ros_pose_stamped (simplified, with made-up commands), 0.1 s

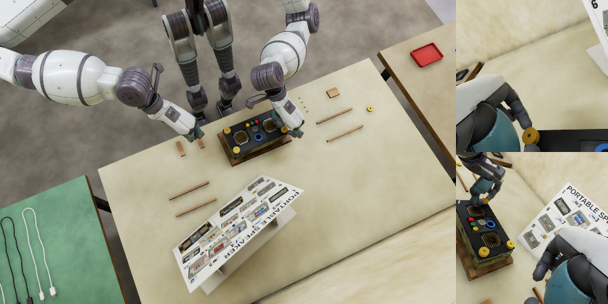R 438 -238 192, -1 0 -100, 83 55 -1, 15, tips 24 34 133, 26 83 135, 9 55 92. L 534 103 75, 2 1 -100, -87 -49 -2, 12, tips 24 -35 133, 26 -81 135, 8 -55 84. Base. Camera 861 -262 1185, -29 12 -95, 41 91 -1
right_pose: {position: {x: 0.4384, y: -0.2376, z: 0.1923}, orientation: {x: -0.474, y: -0.881, z: 0.002, w: 0.003}}
right_gripper: {position: 0.0148}
right_thumb: {thumb_x: 0.0240, thumb_y: 0.0335, thumb_z: 0.1331}
right_index: {index_x: 0.0257, index_y: 0.0828, index_z: 0.1349}
right_middle: {middle_x: 0.0089, middle_y: 0.0547, middle_z: 0.0924}
left_pose: {position: {x: 0.5339, y: 0.1029, z: 0.0753}, orientation: {x: -0.863, y: 0.506, z: -0.009, w: 0.009}}
left_gripper: {position: 0.0121}
left_thumb: {thumb_x: 0.0241, thumb_y: -0.0353, thumb_z: 0.1327}
left_index: {index_x: 0.0262, index_y: -0.0807, index_z: 0.1355}
left_middle: {middle_x: 0.0085, middle_y: -0.0551, middle_z: 0.0835}
base: {forward: 0.0000, left: 0.0000, turn_left: 0.000}

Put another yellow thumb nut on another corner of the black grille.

right_pose: {position: {x: 0.4385, y: -0.2375, z: 0.1929}, orientation: {x: -0.474, y: -0.881, z: 0.001, w: 0.002}}
right_gripper: {position: 0.0143}
right_thumb: {thumb_x: 0.0238, thumb_y: 0.0334, thumb_z: 0.1330}
right_index: {index_x: 0.0263, index_y: 0.0830, index_z: 0.1349}
right_middle: {middle_x: 0.0089, middle_y: 0.0547, middle_z: 0.0925}
left_pose: {position: {x: 0.5343, y: 0.1031, z: 0.0754}, orientation: {x: -0.863, y: 0.506, z: -0.010, w: 0.009}}
left_gripper: {position: 0.0139}
left_thumb: {thumb_x: 0.0242, thumb_y: -0.0341, thumb_z: 0.1328}
left_index: {index_x: 0.0262, index_y: -0.0823, index_z: 0.1355}
left_middle: {middle_x: 0.0085, middle_y: -0.0551, middle_z: 0.0870}
base: {forward: 0.0000, left: -0.0001, turn_left: 0.000}
